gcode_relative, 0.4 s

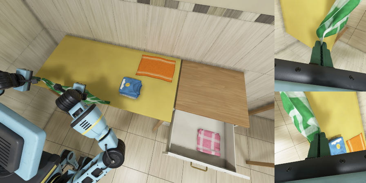R 571 -155 1156, 52 32 -80, 85 -9 52, 2. L 568 147 1155, 52 20 -83, -85 6 -52, 2. Base. Camera 367 -543 1787, 41 12 -90, 28 -96 -1

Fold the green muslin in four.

T1 G91 G1 X-18.5 Y-7.4 Z-3.1 A-0.1 B2.0 C0.0 S0.0
T2 G91 G1 X-18.3 Y6.4 Z-3.9 A-1.2 B2.3 C0.1 S0.0
